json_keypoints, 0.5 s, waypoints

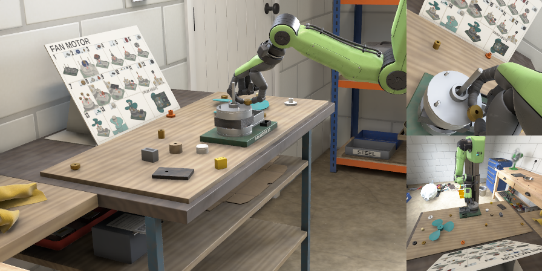R 494 -293 99, 0 0 -100, 87 -49 0, 3, tips 7 34 107, 27 59 108, 6 45 70, -10 42 62. Base. Camera 186 1241 491, 26 -92 -29, -96 -26 -4
{"arm": {"points": [493.2, -292.8, 219.5, 483.7, -287.1, 99.5, 503.7, -298.2, 99.5], "thumb": [7.1, 34.0, 106.8], "index": [27.4, 59.3, 108.3], "middle": [6.1, 44.6, 69.5], "ring": [-10.1, 42.2, 62.3]}, "base": [0.0, 0.0, 0.000]}

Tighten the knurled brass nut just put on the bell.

{"arm": {"points": [493.7, -292.4, 219.2, 485.2, -287.6, 99.2, 503.1, -297.5, 99.3], "thumb": [18.2, 36.3, 105.0], "index": [19.5, 57.4, 106.4], "middle": [6.0, 44.6, 69.6], "ring": [-10.1, 42.2, 62.4]}}
